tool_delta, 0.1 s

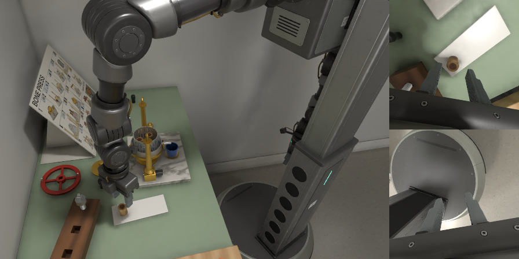R 526 1049 983, -21 97 -11, 42 19 89, 40. L -173 732 504, 1 100 0, 81 0 -58, 44. Base. Camera 1572, 4 66 75, 100 -6 0

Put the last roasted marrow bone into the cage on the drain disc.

R500500500 L500499509
